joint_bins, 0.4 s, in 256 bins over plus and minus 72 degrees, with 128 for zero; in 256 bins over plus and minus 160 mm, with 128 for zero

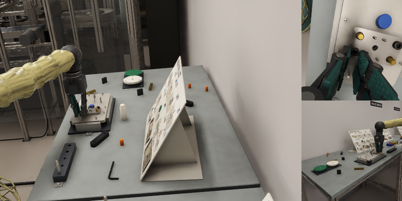R joints 114 78 64 126 -88 -85 -11, 558 -397 72, 1 1 -100, 85 -53 0, 16. Torso joints 613. Base. Camera 227 -1653 672, 42 80 -42, 86 -50 -8

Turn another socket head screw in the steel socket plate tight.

128 128 128 128 128 128 120 36 128 128 128 128
